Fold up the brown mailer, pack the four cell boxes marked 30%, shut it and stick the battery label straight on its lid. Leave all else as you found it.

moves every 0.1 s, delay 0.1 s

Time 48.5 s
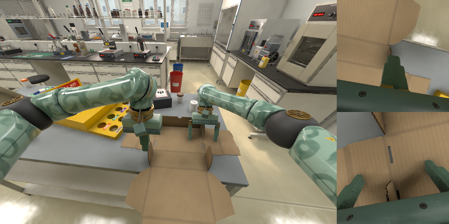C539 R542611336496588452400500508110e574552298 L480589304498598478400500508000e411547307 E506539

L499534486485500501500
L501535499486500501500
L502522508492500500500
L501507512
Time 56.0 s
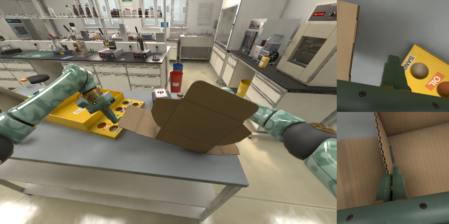C539 R543610335462581454408460506003e586558293 L442591342541590486409542500000e388562289 E506539

R499506498497500500500 L534495499
R499506498497500498500 L519486500
R499506498497500493500 L511484500
R499506498497500489500 L510488500
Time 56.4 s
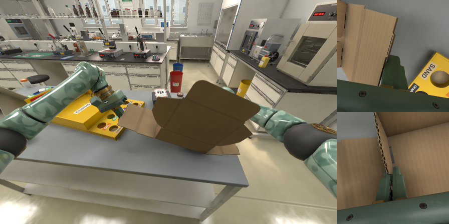C539 R543610335463581454408462507003e587558293 L455588341541590486409542500000e392562293 E506539

R499506498497499486500 L512493500500500504500
R499506498497499484500 L516496500500501509500
R500506498497499484500 L521499500500502513500
R500505498497499485500 L523501499501502515500
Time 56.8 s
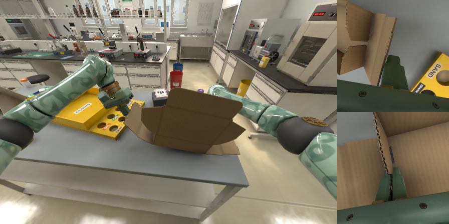C539 R543610335481586453402482508003e582555295 L461585340533593485406533501000e396558297 E506539

R500505498497500488500 L526502499501502515500
R500505498498500490500 L528501499501502515500
R501505498498500494500 L529497499501502514500
L526493499501502512500
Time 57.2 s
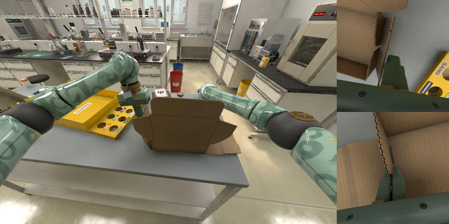C539 R542610335495587452400498508003e575553297 L472585340510598486401511505000e409551305 E506539

L515494499501501507500
R501505498498500499500 L505498500
hold
hold
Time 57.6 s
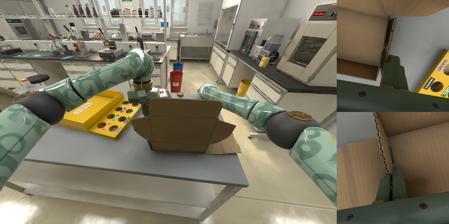C539 R542611335495587452400499507003e575552297 L478583339501599487400502506000e418545308 E506539

L508501500499500501500
L514502499499501502530
L511503500
L505505500501500500540
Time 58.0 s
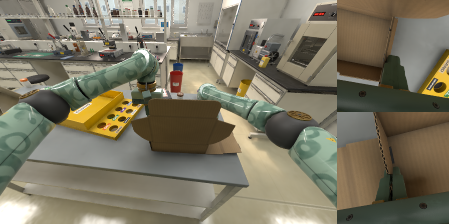C539 R542611335496587452400500507003e574552297 L481584339499599486400500507012e421544309 E506539

L501507500500499500533
L501509500500500500500
L506512500
L510515500
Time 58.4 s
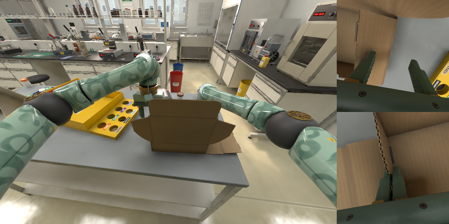C539 R542611335496587452400500507003e574552297 L482587339499599487400500506060e422546309 E506539

L511518500e510516501
L510519500e510517500
L510519500
L510519500500500500493
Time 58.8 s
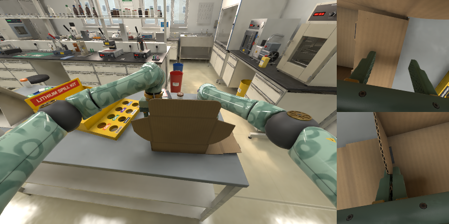C539 R542611335496587452400500507003e574552297 L486594339499599487400500506060e426552310 E506539

L507521500
L503521500500500500482
L499521500
L499522500499500500496
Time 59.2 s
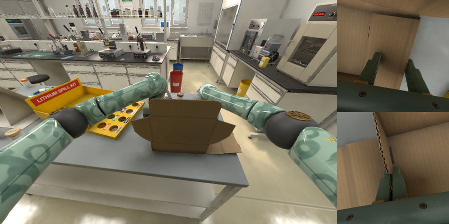C539 R543611335496587452400500508003e574553297 L488603339499599487400500506042e428558309 E506539

L499518500
L499513500500500499491
L498508501
L499505500499500500493
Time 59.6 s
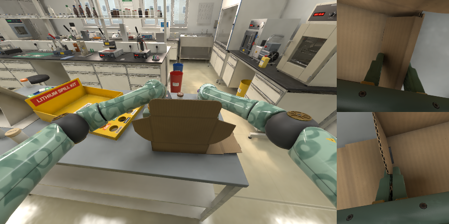C539 R543611335496587452400500508003e574553297 L487608339499599487400500506032e428563308 E506539

L497503500499500500500
L498502500500500499490
L496501500
L495500500500500501490
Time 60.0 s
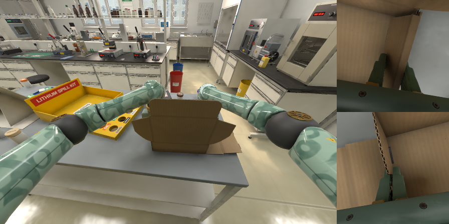C539 R543611335496587452400500508003e574552297 L486609339500599487400501506023e426563308 E506539

L494499500500500502490
L493499501500500502490
L494500501500500502490
L496500501500500503490
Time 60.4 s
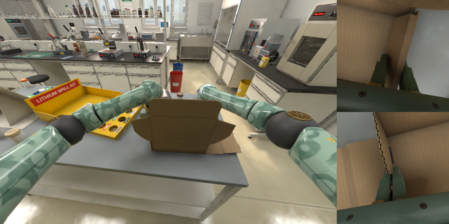C539 R542611335496587452400499507003e574552297 L485608339502599487400503506019e424564307 E506539

hold
hold
hold
L497499501500500502492
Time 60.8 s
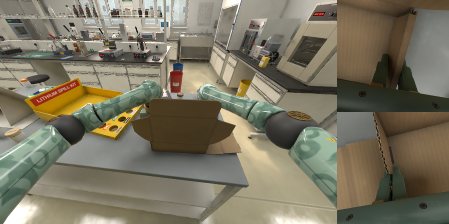C539 R542611335496587452400499507003e574552297 L485608339501599487400502506017e424564307 E506539

L497498501
L498499501500500502493
L499499501500500502493
L499500500500500502494
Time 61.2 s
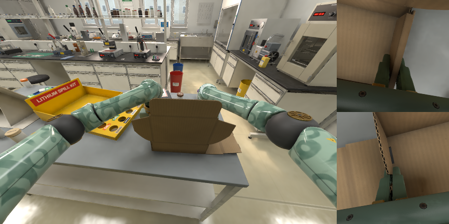C539 R542611335496587452400499508003e574553297 L484608339500599487400501506010e424563307 E506539

L500499500500500501495
L500499500499500500495
L500500500500501500495
hold
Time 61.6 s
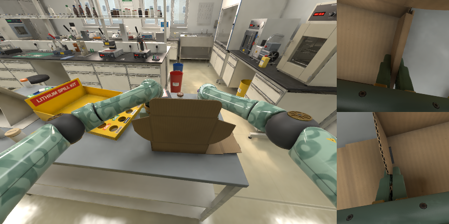C539 R542611335496588452400499508003e574553297 L484608339499599487400500506009e424563307 E506539

hold
L502500500499500499510
L502501500499500499497
L500502501500500500490
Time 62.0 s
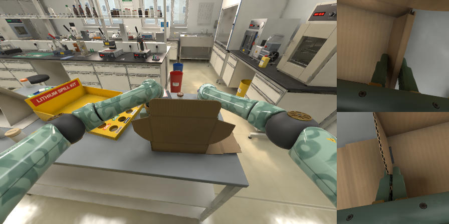C539 R542611335496588452400500507003e574552297 L484608339499599486400500506016e425563307 E506539

L499502500499500500500
L500503496492501501500
L500505491485501501500
L500506489482500501500
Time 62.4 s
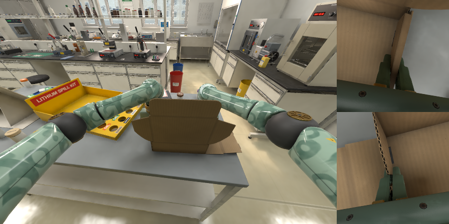C539 R543611335496588452400500507003e574553297 L484608338498598479400499506010e426562308 E506539

L500508488481500501500
L500509488481501501500
L500509489482501501500
L500510492489500501497
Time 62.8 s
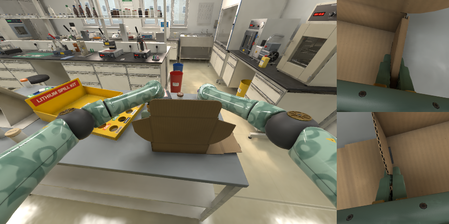C539 R543611335496588452400500507003e574553297 L484610334497588453400500506010e432560309 E506539

L500512496496500500507
L500513497
R500504498 L500514498499501500500
L500513498
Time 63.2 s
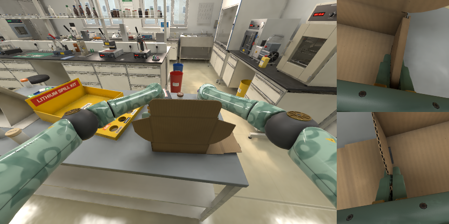C539 R543611336496588452400500507003e574553297 L484612333497586449400500506010e435560310 E506539

L500513498
hold
hold
R500501502500500500500
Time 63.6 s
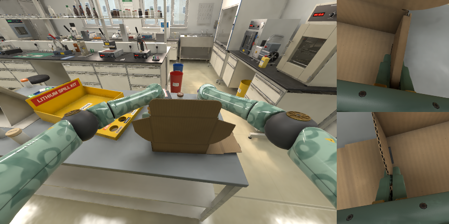C539 R543611336496588452400500507003e574553298 L484613334497587450400500506010e435561310 E506539

hold
hold
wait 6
R500501501500500500523 L500504496
L500499496
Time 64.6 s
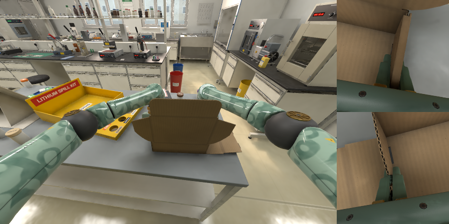C539 R543611336496588452400500507003e574553298 L484613333497587450400500506009e435561310 E506539

R500499499499501500500 L500497497
R501495498 L499498498497501500492
R501479505506500500500
R502461512514499499500
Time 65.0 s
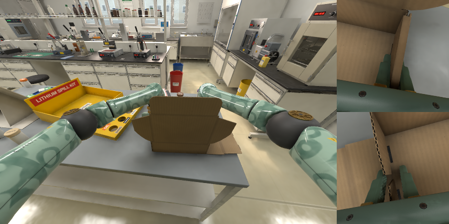C539 R542610335496587452400500508026e575552297 L484611332497585448400500506010e434560309 E506539

R505458512516499500500 L500501498499500500504
R510465510514500502494
R520477505510501505500 L500501499
R529488499507502509493
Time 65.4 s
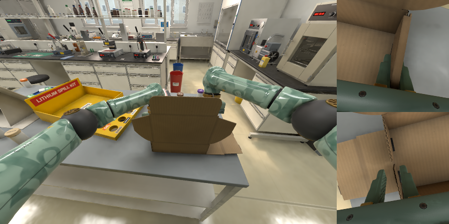C539 R545593340496596472400498507020e585542295 L484612332497585448400500506009e435560309 E506539

R539495495505502512500
R546498493504502513496
R548499492504503514500
R549498491504503514493e540508466
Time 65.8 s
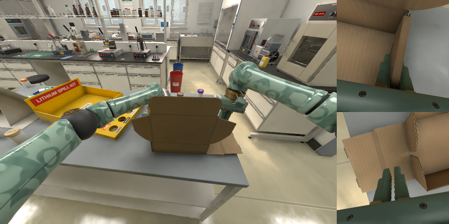C539 R561590338480596481402481509007e605544285 L483612332497585448400500506009e435560309 E506539

R549498492504503514500
R545498493504503513500
R527499495503502508500
hold
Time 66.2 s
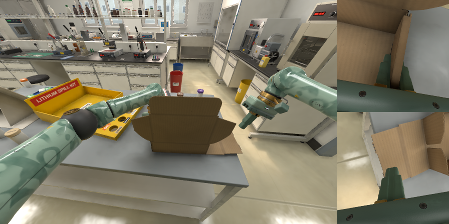C539 R582589335459590489409460511000e620548271 L483612332497585448400500506009e434560309 E506539

R499500500
R499500500
L500501499499500499500
L499501499499500492500
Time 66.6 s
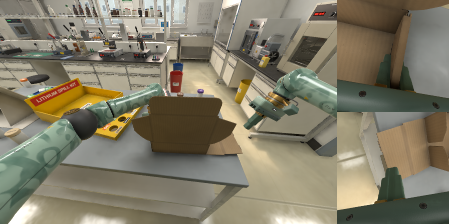C539 R585589334457590491410458511000e621549269 L484612332497585448400500506009e435560309 E506539

L498500499498501485500
L497500500497500482500
L497500499498499481500
R502500499 L497500499498500482500
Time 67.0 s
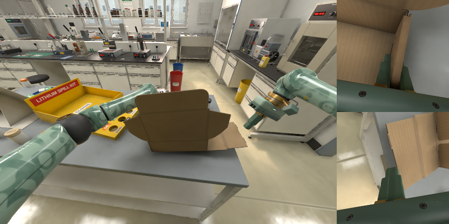C539 R585589334457590491410458511000e621549269 L483612332512584447402518507009e428564307 E506539

R500500500500499500500 L497500500498500483500
R481502501 L499500499499499489500
R462502501 L499500499
R466494500 L499500500499500501500
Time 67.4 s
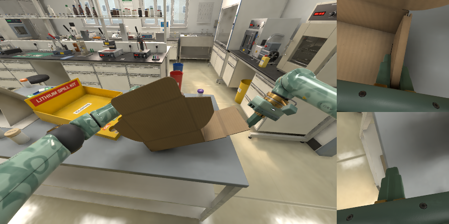C539 R582589335457590490410458510000e620549270 L482612332531578446409541506009e421571304 E506539

R480485500 L500500500499500503500
R489484500 L501500499500500507500
R491487501 L502500499500500512500
R488492501499499496500 L502500499500500514500
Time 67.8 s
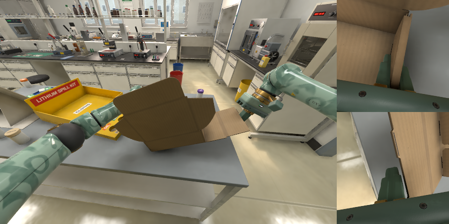C539 R571585335457590490410458510000e618548273 L482612332527580446407536506009e423569305 E506539

R485495500499499491500 L502500499500500515500
R480498500500498488500 L501501499500500515500
R477501501500498485500 L501501499500500514500
R474502501499498484500 L501501499500500512500
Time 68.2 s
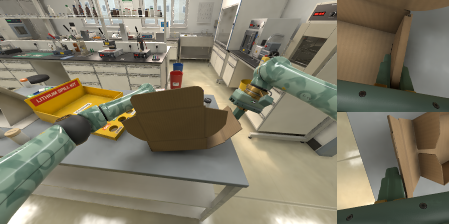C539 R564583335468594489405469509000e613544278 L483612332509584447401514506009e429563308 E506539

R472501501499497485500 L501501499500500510500
R472496501500498486500e471481519 L501501499499500506500
R475492501500498488500
R485494500500499493500
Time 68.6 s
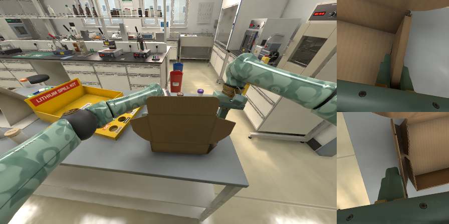C539 R553583336491599487401492506000e601537287 L484611332497586448400500506009e434560309 E506539

R495498500
hold
hold
R492501500500500500500
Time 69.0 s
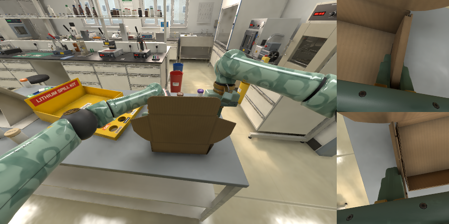C539 R549581336498599487400498505000e596534289 L484611332497586448400500506009e434560309 E506539

R485502499500500499530
R488503499
R496503500500500499540
R500506500500500500530
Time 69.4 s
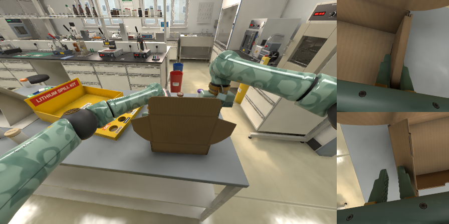C539 R545582336499599487400499505030e594534291 L484611332496586448400500506009e435560309 E506539

R499509499
R495512499
R490514500
R488516500 L500500499
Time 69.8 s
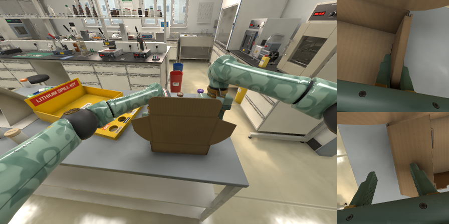C539 R544586336499599487400499506060e593537291 L483612332496586449400499506009e435560309 E506539

R489517500
R489518500
R490519500500499500494
R493520499
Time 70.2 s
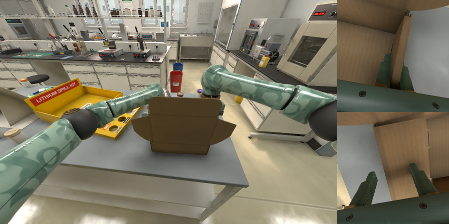C539 R539593337499599487400500506059e590541293 L483612332496586449400499506009e435560309 E506539

R497521499500500500482
R501521499
R500524499499500501496
R500519500
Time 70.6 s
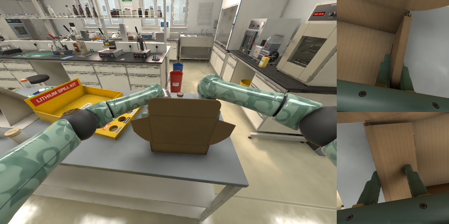C539 R538601337500599487400500505043e589546293 L483612333496586449400499506009e434560309 E506539

R500514499500499501490
R501509499
R500507498499500501490
R502504498499500501490
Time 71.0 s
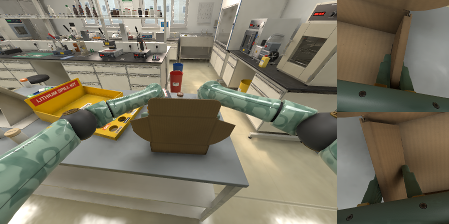C539 R539606337500599487400500505032e590550293 L483612333496586449400499506009e434560309 E506539

R501503498499500501490
R503502498
R505501498499500500490
R505501498499500499490
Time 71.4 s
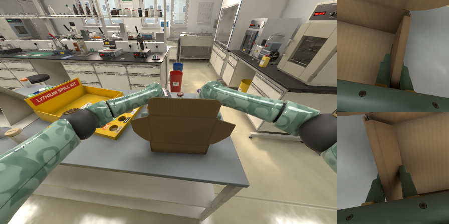C539 R541606337498599487400499505024e591550292 L483612332496586449400499506009e434560309 E506539

R505501499500499498490
hold
R503501499
hold
